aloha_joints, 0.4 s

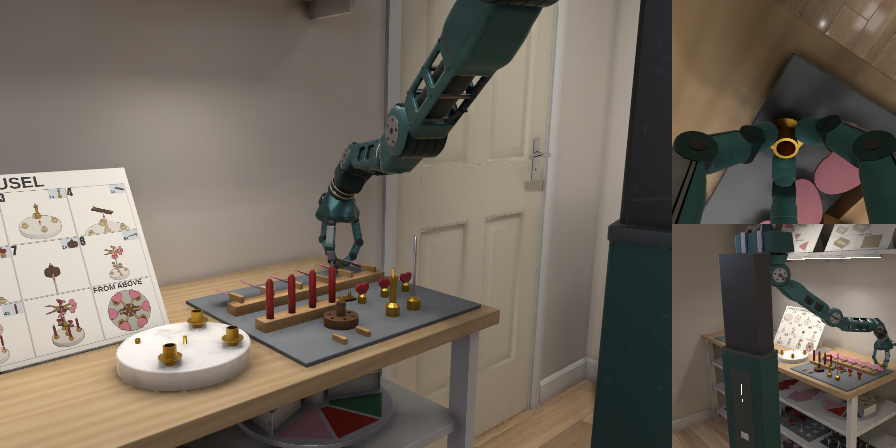R joints 34 46 36 19 -46 150, 583 -309 833, 0 0 -100, -97 22 0, 16, tips 0 -14 152, 16 9 153, -15 8 153. Torso joints 712. Base. Camera -190 739 1162, 59 -79 -18, -80 -60 0
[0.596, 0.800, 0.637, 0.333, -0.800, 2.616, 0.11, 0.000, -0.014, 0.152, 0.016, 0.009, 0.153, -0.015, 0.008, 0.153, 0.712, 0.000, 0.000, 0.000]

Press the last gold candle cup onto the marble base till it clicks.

[0.596, 0.779, 0.720, 0.316, -0.860, 2.642, 0.01, 0.000, -0.003, 0.147, 0.002, 0.001, 0.145, 0.001, 0.000, 0.144, 0.712, 0.000, 0.000, 0.000]
